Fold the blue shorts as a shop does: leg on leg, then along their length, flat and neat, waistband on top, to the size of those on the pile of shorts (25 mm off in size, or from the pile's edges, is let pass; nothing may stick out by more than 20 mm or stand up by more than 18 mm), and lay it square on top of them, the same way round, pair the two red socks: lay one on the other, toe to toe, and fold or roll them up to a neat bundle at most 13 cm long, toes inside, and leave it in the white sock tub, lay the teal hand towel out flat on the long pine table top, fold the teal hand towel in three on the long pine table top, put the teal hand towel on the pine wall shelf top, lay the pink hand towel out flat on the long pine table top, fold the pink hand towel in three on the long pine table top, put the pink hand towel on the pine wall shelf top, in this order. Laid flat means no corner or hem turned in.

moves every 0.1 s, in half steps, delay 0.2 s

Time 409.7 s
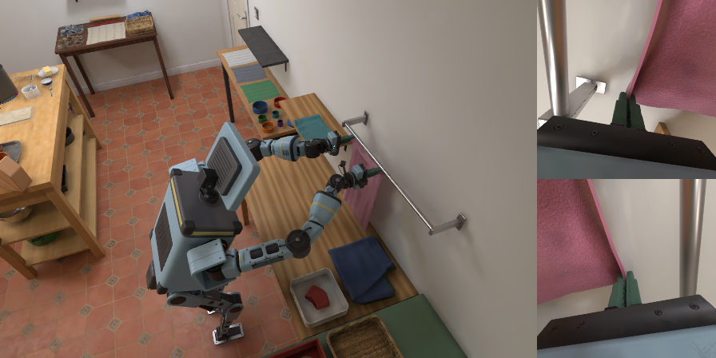C547 R610778516595500533500400500003e515796436 L591778571595500533500600500003e467796576

hold
hold
hold
hold
hold
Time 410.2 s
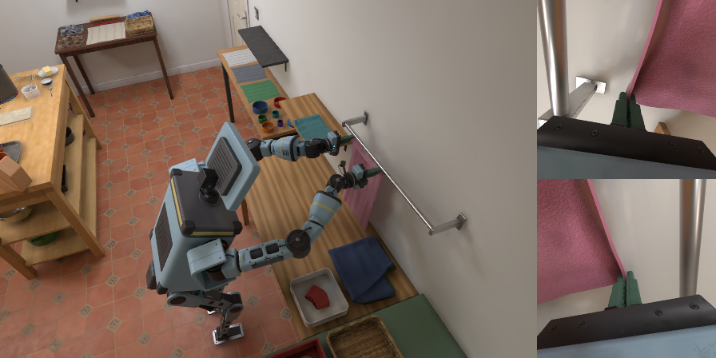C547 R610778516595500533500400500003e515796436 L591778571595500533500600500003e467796576

L500502500
R500510500 L497510501
R500520500 L497520501
R500524500 L497524501502500501500e498506508
R498522499 L498522499
R494518499 L494518499
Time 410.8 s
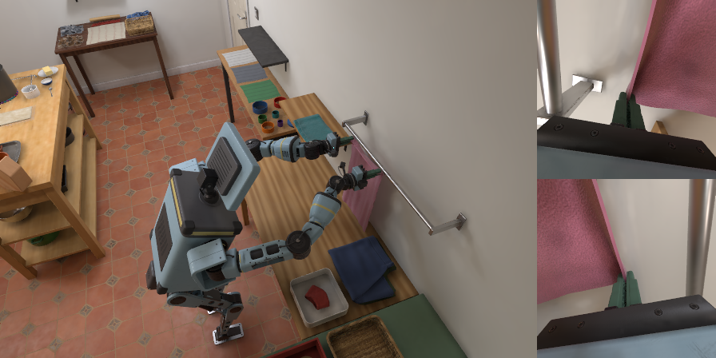C547 R610782516595500533500400500003e516798435 L590782572595500533500600500003e467798578

R492520498 L490520497499500502500
R487516495 L487516495
R484516492 L485514494
R481514492 L481514492
R478514491499500502500e504502475 L477514492
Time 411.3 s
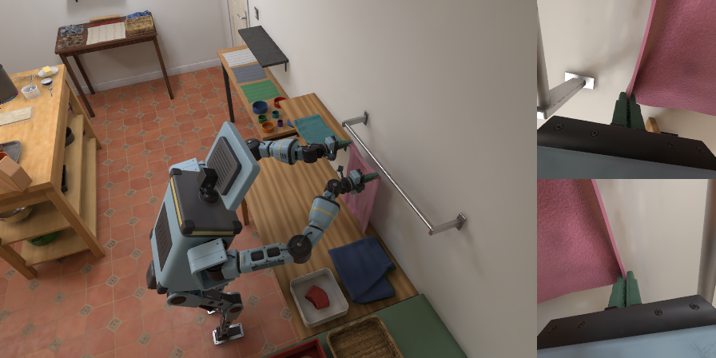C547 R607786515595500533500400500003e517801431 L588787571595500532500600500003e465800581

R470520489498500504500e504500471 L470520489498500504500
R464526488497500505500 L464526488499500506500
R462526487496500507500 L461528484498500508500
R462534487497500510500 L462534487497500510500e482506526
R462530487498500508500 L462530487496500507500e483504525
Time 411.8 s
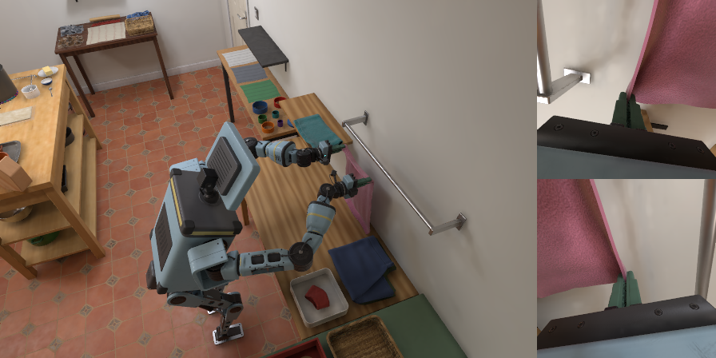C547 R598793512594504533503400502003e517803423 L579793568595504532496600499003e461804588

R462532487496500507500 L463532485496500507500
R462530487496500507500 L463530485498500508500
R462534487498500508500 L464534488498500508500
R464534488499500506500 L464534488496500507500
R464534488497500505500e499506481 L464534488497498505500
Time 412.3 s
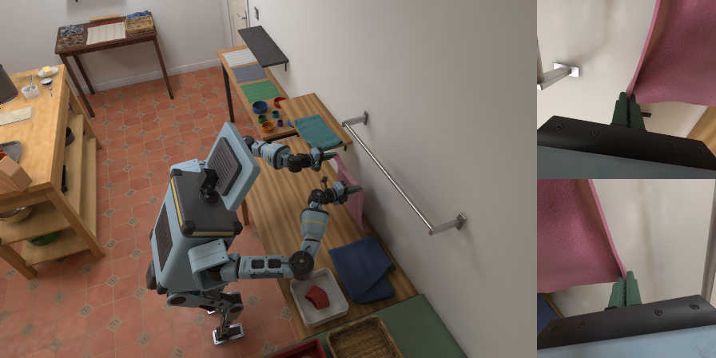C547 R588801508594511532510401504003e517807416 L568801564594511532489599497003e456806594

R465534486496500507500e498504478 L465534486499498506500
R465534486498500508500e498508478 L465536486498500508500
R466538487498500508500 L466538487496500507500
R467536489496500507500 L466536487496500507500
R467538489495500509500 L465538489497500510500
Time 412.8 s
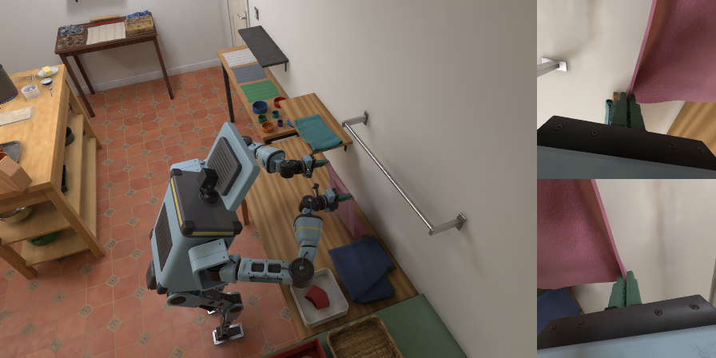C547 R577812504593518532517402506003e517810410 L557812560593518532483598494003e453810598

R467540489497500510500 L467538489497500510500
R467540489498500508500 L468540488498500508500e492508507
R470540489498500508500 L468540488498500508500
R470540489497502510500 L470540489495500509500
R470542489495500509500 L470542489495500509500
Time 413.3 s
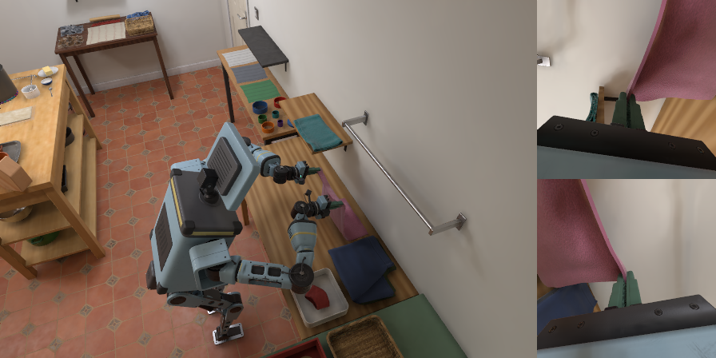C547 R569821501592524532523403508003e516814407 L549821557592525532477597493003e450813600

R470544489496500507500e497510492 L470544489498500508500
R472544490498500508500 L472544490498500508500
R472542490497500510500 L472544490497500510500
R473542491495500509500 L473542491497500510500
R485528494 L485526494
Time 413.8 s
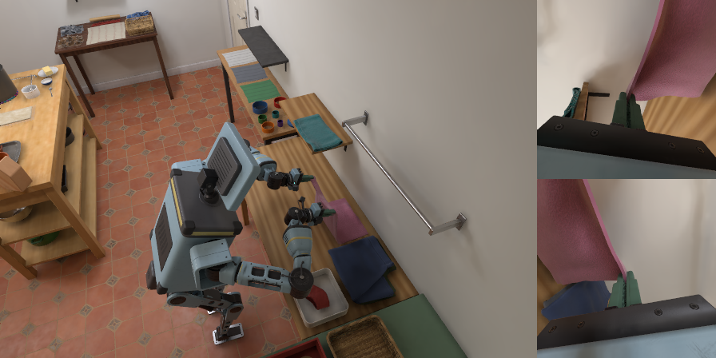C547 R560833498589532531531405511003e515818404 L541833554589532531469595490003e448818602

hold
L500500500
hold
hold
hold
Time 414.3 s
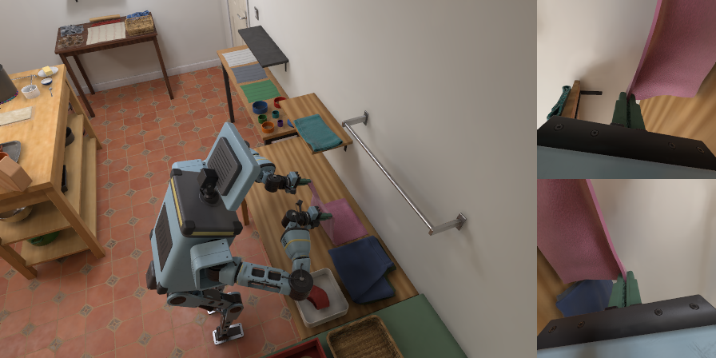C547 R558836498589534530532406512003e515819404 L539836554589535531467594489003e447820602

hold
hold
hold
hold
hold
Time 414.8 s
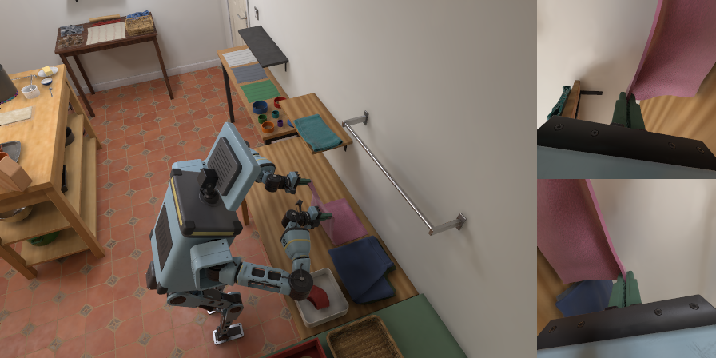C547 R558836498589534531532406512003e515819404 L539836554589535531467594489003e447820602

hold
hold
hold
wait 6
B498500500
B488500500
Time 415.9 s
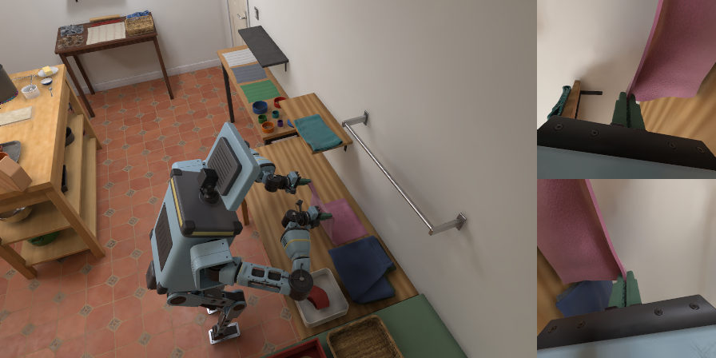C547 R558836498589534531532406512003e515819404 L539836554589535531467594489003e447820602

L498500499 B472500500
B458499500
B451499500
B453500500
R502502501 B464500500
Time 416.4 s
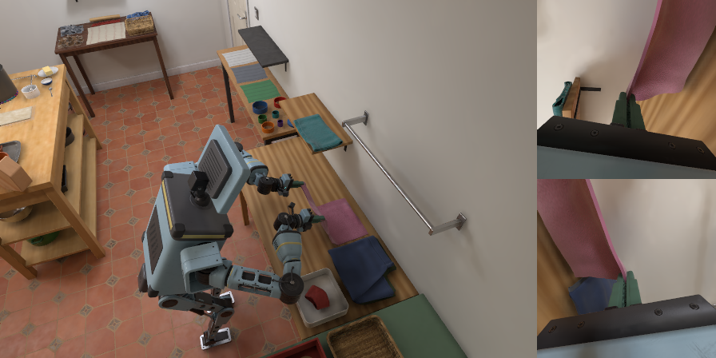C547 R540836491589534531532406512003e500819398 L520836547589534531467594490003e432820596

B480500500
hold
hold
hold
hold
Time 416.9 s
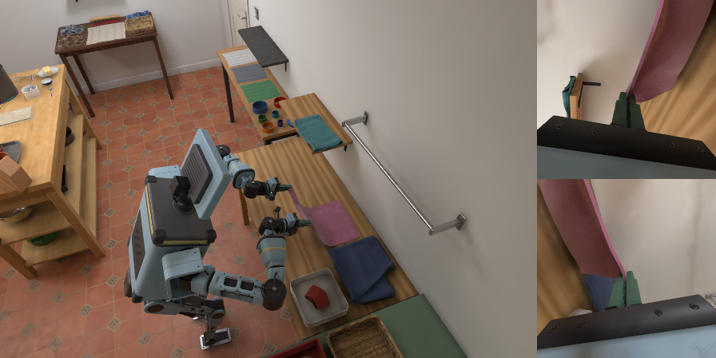C547 R534836489589534531532406512003e490819395 L514836545589535531467594489003e423820593

hold
hold
hold
hold
hold
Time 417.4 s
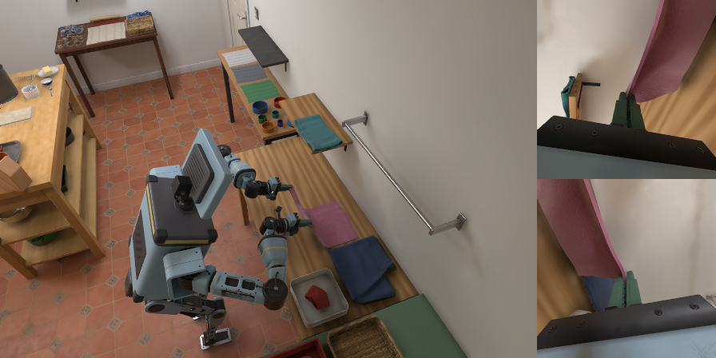C547 R534836489589534531532406512003e490819395 L514836545589535531467594489003e423820593

hold
hold
hold
hold
R494510499499500502500 L494508499499500502500
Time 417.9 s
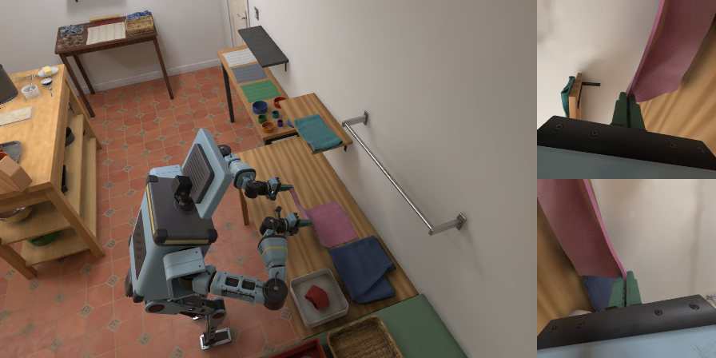C547 R534836489589534531532406512003e490819395 L514836545589535531467594489003e423820593

R487520495498500504500 L487518495498500504500
R479530493498500504500 L480530492498500504500
R475536491499500506500 L475536491497500505500
R473540491499500506500 L473540491499500506500
R472540492499500506500 L475538491499500506500
R473540491497500505500 L473540491497498505500
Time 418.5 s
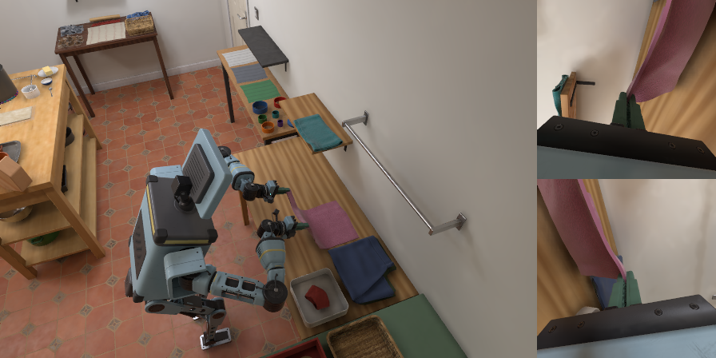C547 R528844487587538530536408513003e489823394 L508844543587538530464592488003e421824594

R473542491497500505500 L472540492497498505500
R473542491499500506500e496514498 L473540491497500505500e493514501
R473540491498500508500 L473540491497500505500e493512501
R473538491496500507500 L473540491499500506500
R473540491497502505500 L473540491499500506500
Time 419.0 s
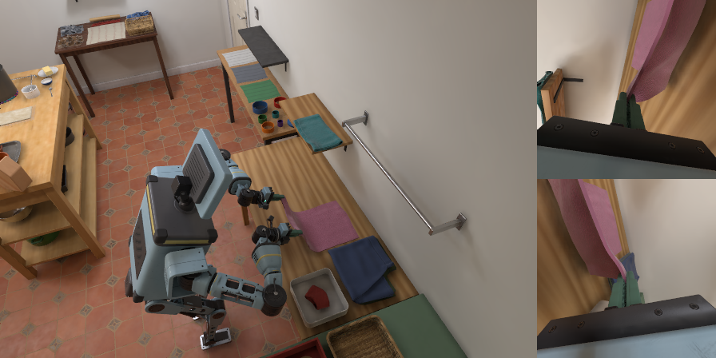C547 R521854485586542530540409514003e488828392 L502854541586542530460591486003e419829594

R472542492497500505500 L473540491497500505500
R473540491499500506500 L472540490497500505500
R472540490499500506500 L472538490499500506500
R472542490497500505500 L472540490499500506500
R473540491497500505500 L474540489497500505500
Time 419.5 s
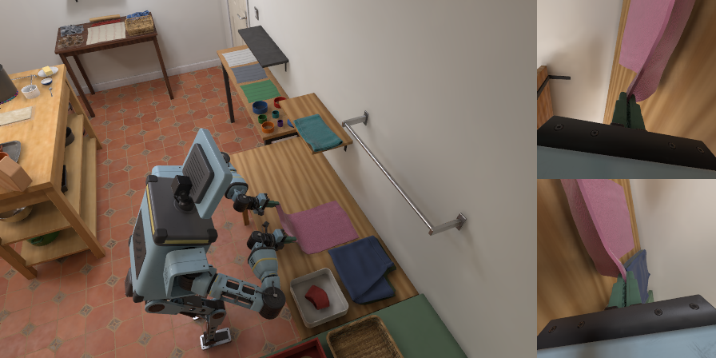C547 R513866482583548529545412515003e486834391 L493866538583547529455588485003e417835593

R473540491497500505500 L473542491497500505500e495516497
R473540491497500505500e494516499 L473542491497500505500
R473542491499500506500e494516499 L473540491499500506500
R475540491499500506500e492518498 L473540491499500506500
R475542491497500505500e492520498 L474542489497500505500
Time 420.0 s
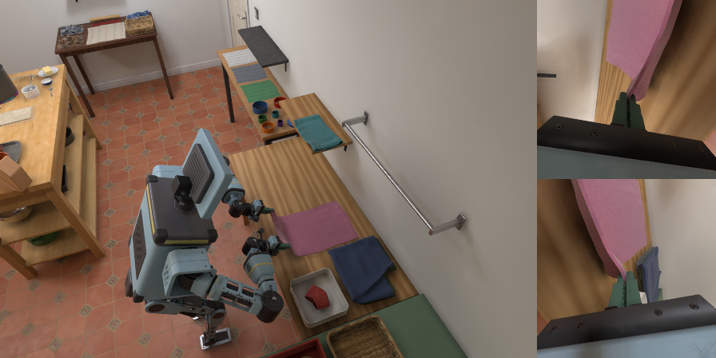C547 R506876480581551528549414517003e484839391 L487876536581551528452586483003e415840592

R475542491497500505500e491520500 L476542490497500505500
R475544491e489520499 L477544492
R477544492500500504500 L477542492498500504500
R480542492499500506500 L477540492497500505500
R481536492 L480534494
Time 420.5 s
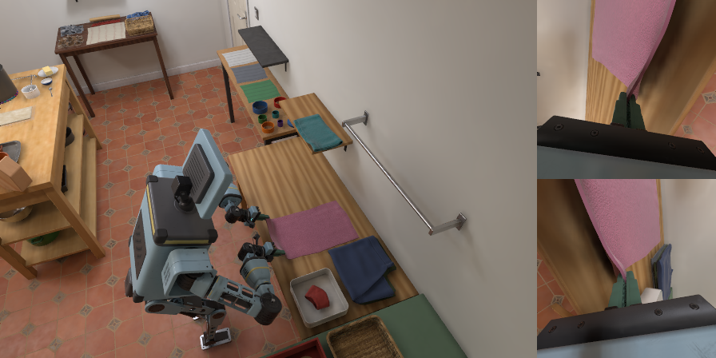C547 R499888477579555527552417518003e481845390 L479888533579555527448583482003e412845591

R487526495498500504500 L487526495500500504500
R492512498 L493514496
hold
hold
hold
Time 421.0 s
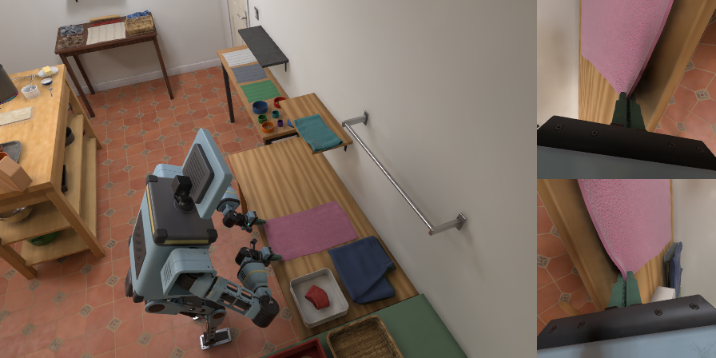C547 R495894476577558527554418519003e479848390 L476894532577558527445582481003e411848590

hold
hold
R502502501 L501500503
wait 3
R495500497 L496502498498500499500
R491502495500500500500 L491504495
R489502494 L488504493
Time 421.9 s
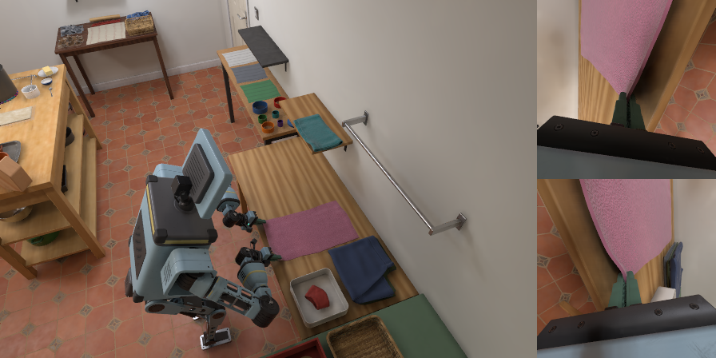C547 R495894476577558527554418519003e479848390 L476894532578557527446582481003e410848590

R488502496500500500510 L489502494500500500510
R494500499500500500506 L496498498500500500506
R502496501 L500496500500500500510
L504496502
R504496502500500500503 L504496502500500500504
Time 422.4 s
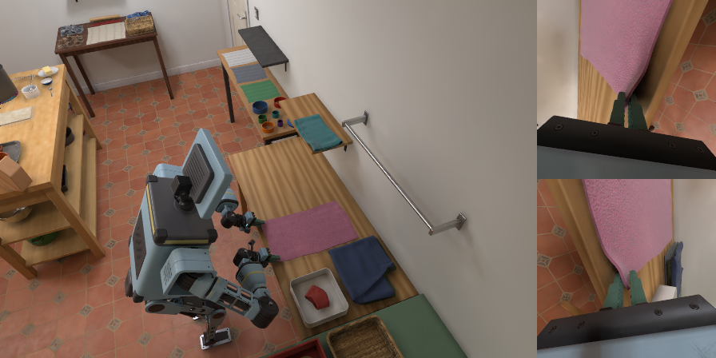C547 R493894475577557527554418519013e479849390 L474894531578557527446582481011e410849590

R502496501 L504496502
R502496501 L500496500
R495498497 L492498498
R485498494 L487498495
R478498491e500502500 L480498492e501502498
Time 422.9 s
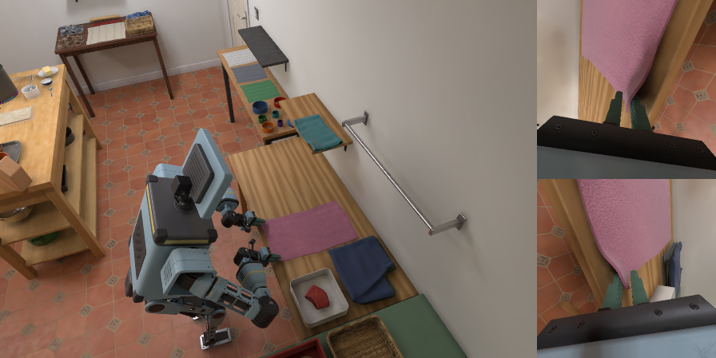C547 R493893475577557527554418519016e479848390 L474893531578557526446582481015e410849590

R475496491500500500504 L475496491500500500504e501502498
R473492491 L473492491e498504499
R472488490500500500505 L472488490500500500505
R475480491 L474480489
R483476493500500500509 L481476492502500501510
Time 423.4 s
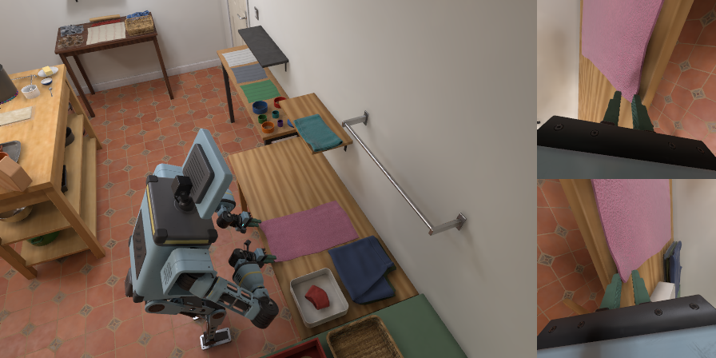C547 R487892473577557527554418519025e478849389 L467891529578557526446582481024e409850590

R494486499499500502500 L495486497501500503500
R502500501497500505517 L504500500497500505516
R506508505498500508500 L508508502496500507500
R511512506497500510520 L510512503497500510519
R511514506497500510500 L512514502496500512500
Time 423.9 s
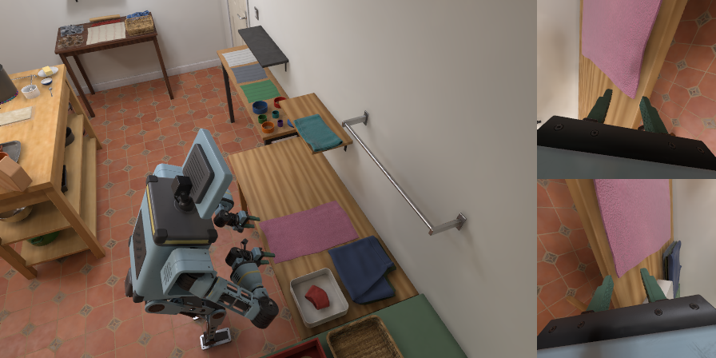C547 R485890473575561526558421520058e478849390 L466889528575561526443579480057e410850590

R511514506497500510520 L512514502494500511520
R510514507496500512500 L511514501495500509500
R510514507494500511512 L511512501497500510512
R509512505495500509500 L511510501498500508500
R505508503499500506500 L506508501497500505500
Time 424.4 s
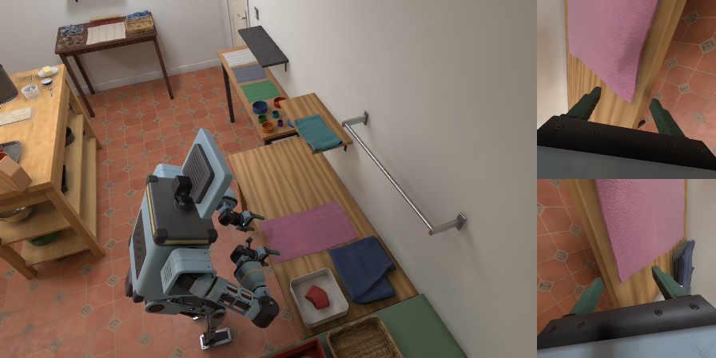C547 R488893475569569523565428523094e479848390 L469893529569569524435573477094e411849590

R502504501 L502504501498500504500
hold
hold
hold
hold
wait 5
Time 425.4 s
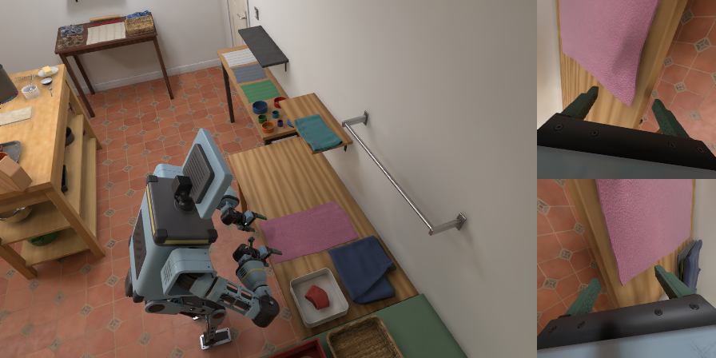C547 R488894475567570523567429523094e479848390 L470894529567570523434571477094e411848590

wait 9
R500506500 L500506500
R502514501499500502500 L500514500
R502520501 L502520501e501500498
R500524500 L501522503
R500526500 L499524502
R500526500e498504504 L499526502501500503500
R502526501 L501526503
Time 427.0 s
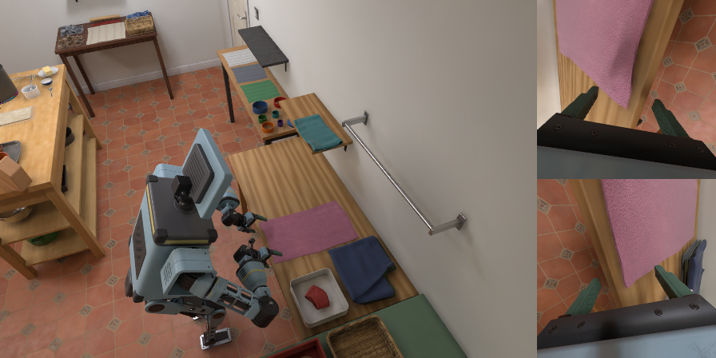C547 R489899475567571523567429523094e478849390 L470898529567570523434571477094e410849590

R502524501 L499526502
R500522500 L500520500
R500516500 L500514500
hold
hold
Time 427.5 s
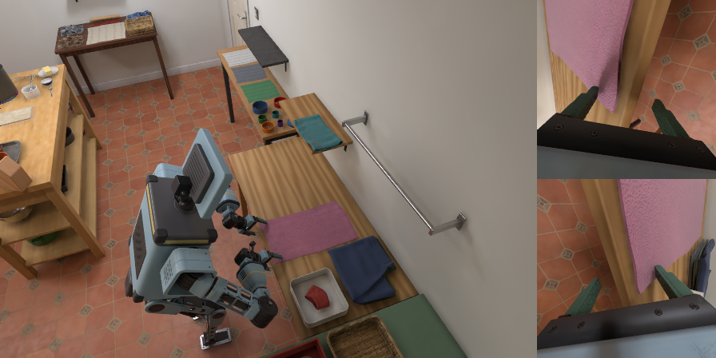C547 R489906475567571523567429523094e477851391 L470905530567571523433570477094e409851589

hold
R500502500 L502502501
R502502501
R502502501 L502502501
R502502501 L503504499
R502504501 L504504500
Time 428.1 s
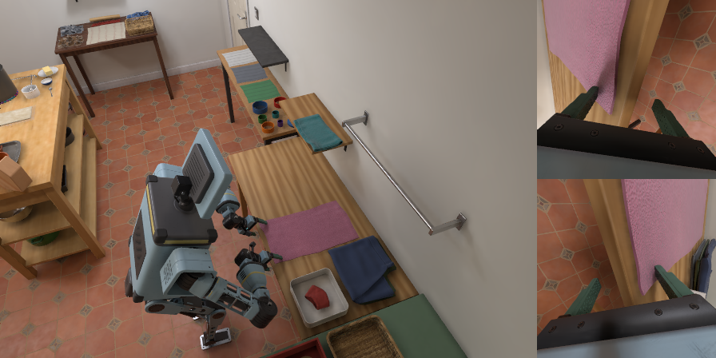C547 R489906475567571523567429523094e477851391 L470905530567571523433571477094e409852589

L504504502
hold
hold
L500504500
R496504498 L496506498
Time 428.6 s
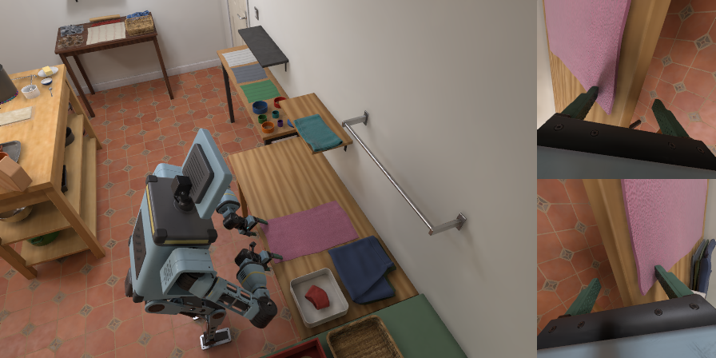C547 R489906475567570523567429523094e477851391 L471905530567570523433571477094e409852589

R493504496 L492506498
R489506494 L487508495
R487508495497500501500 L485508494
R485508494 L485510494
R485510494 L484512496
R486512493 L482512495
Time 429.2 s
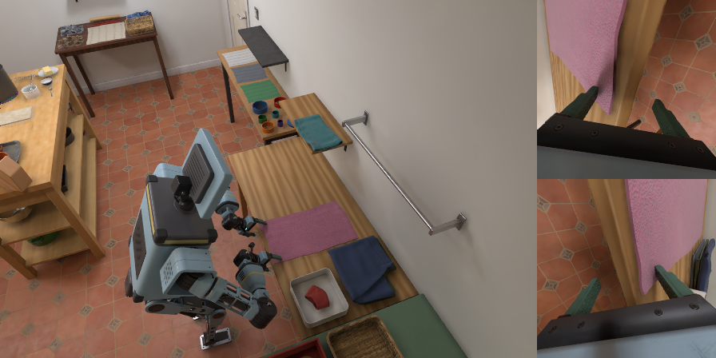C547 R487906475568570523566428523095e476852391 L469905529568570523434572477095e408853589

R484512492 L482514495
R483514493 L482516495
R483516493 L482518495
R481516492 L480518494
R482518491 L480520494
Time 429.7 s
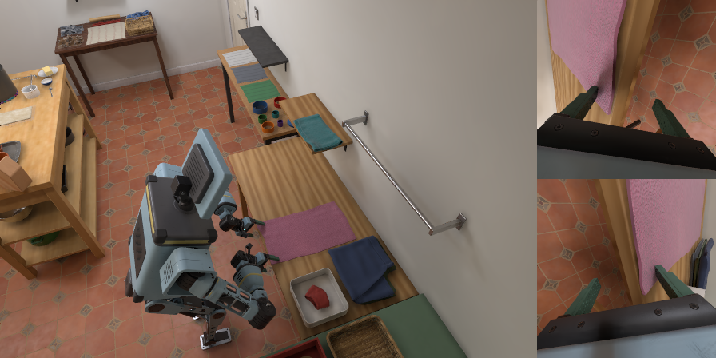C547 R484907474569569523565427522096e475854390 L466906528569569524435573477096e407854588

R486518493 L484520496
R489518494 L486520497
R491518495
hold
hold
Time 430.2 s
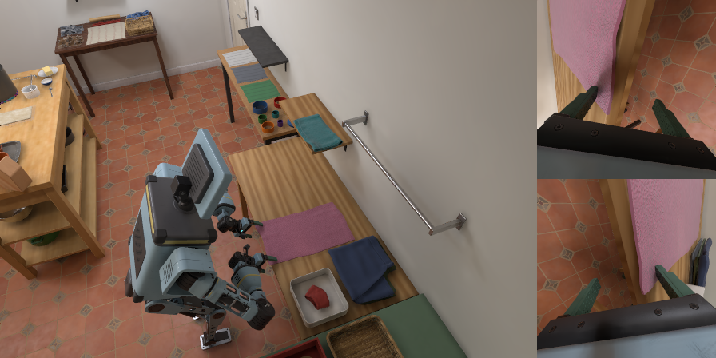C547 R482907473570568524564427522096e475855390 L464906527570568524436574477096e406855588

R492514494 L490516497
R488510493 L488512498
R488508493 L486510497
R488506493 L486508497
R488506493 L486506497
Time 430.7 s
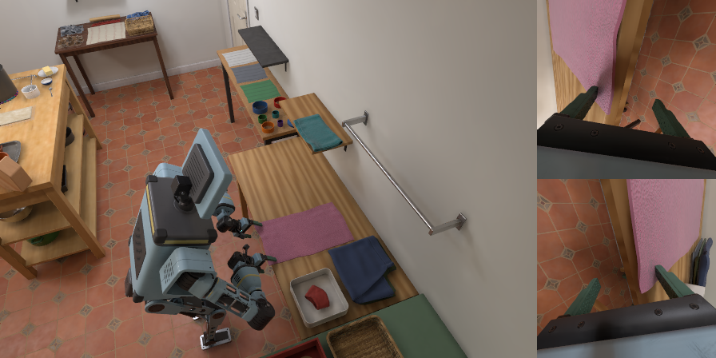C547 R481906473569569523565427523095e474855390 L463906527569569524435573477095e406855588

R488506493 L486506497
R489506494 L488508496
R491506495 L488508496
R493504496 L490506497
R495502497 L494504499
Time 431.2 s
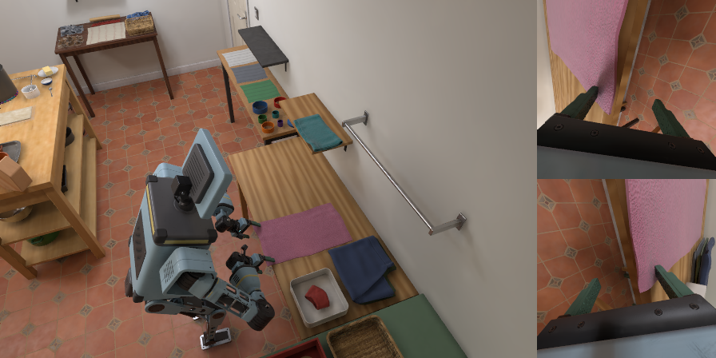C547 R479906472568570523566428523095e474855390 L460905526568570524434572477095e406856588

R496496498 L497498501
R498492499 L498492499
R500486500 L498488499
R500482500 L500484500
R500484500 L500484500
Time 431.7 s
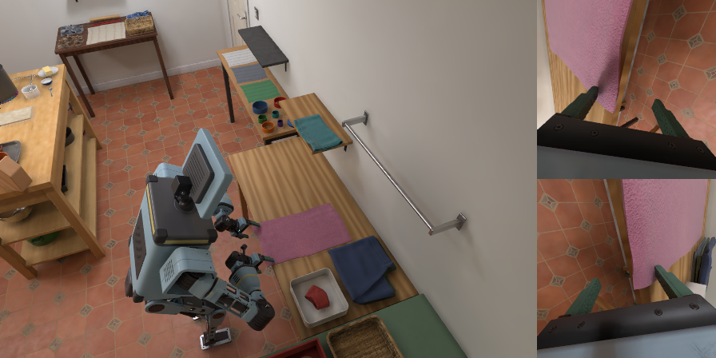C547 R478904471567571523567429523094e474855390 L460903526567571523433571477094e406855588

R500490500 L500488500
R500494500
hold
hold
L500500500
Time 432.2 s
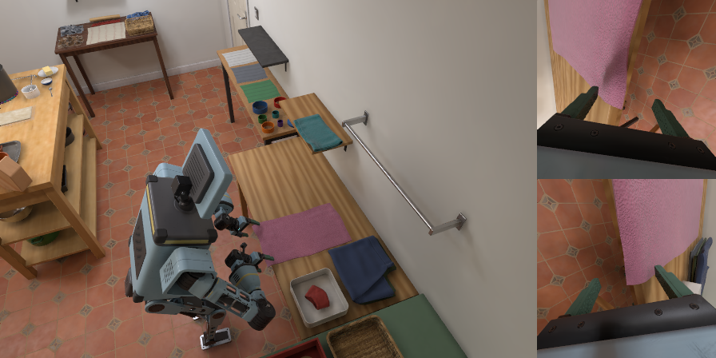C547 R478902471567571523567429524094e475854390 L460901526567571523433570477094e406855589

R502500501500500500497 L500500500500500500497
R504500502502500496500 L502500501502500496500
R505500503504500493494 L505498503503500490495
R508502502506500489500 L506498505505500487500
R512500504506500485495 L508498506506500485494
R512500504507500483500e500502504 L509498505507500483500e501502498
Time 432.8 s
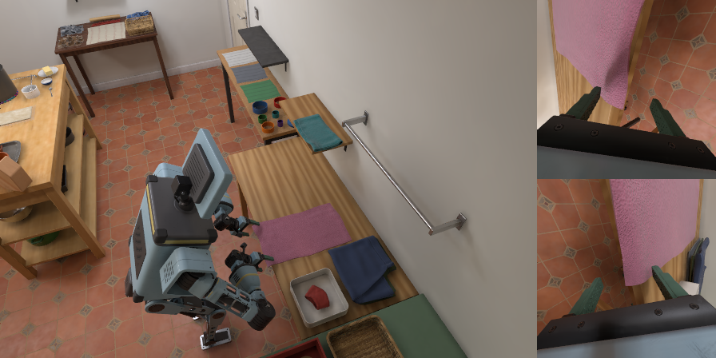C547 R479901472569568524564427522085e474855389 L461901527570567524436574478086e406855588

R512498504507500483492 L510498503507500483492e504502497
R512498504507500483500 L512496504507500483500
R510498503505500482492 L510496503507500483492
R512496504505500482500 L510494503505502482500
R510494503507500483496 L510494503505502482496
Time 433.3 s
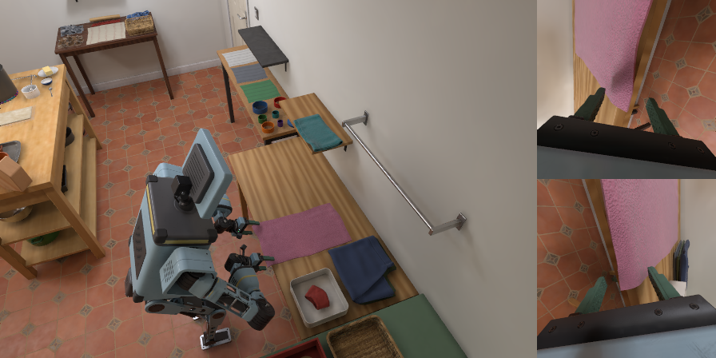C547 R483901473579555528552416517065e474856390 L464900528579554528449584483065e406856587

R508494502505500487500 L509496505505500487500
R505494503503500490489 L506496501505500491489
R502494501503500495500 L502494501503500495500
R498494499501500498490 L497492501501500498490
R495492497 L496490500
